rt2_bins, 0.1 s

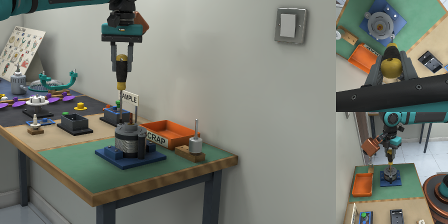R 685 -53 253, 0 0 -100, -56 83 0, 32. Camera -278 -803 442, 83 51 -25, 53 -85 4

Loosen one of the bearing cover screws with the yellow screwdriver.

0 127 129 128 128 128 169 203
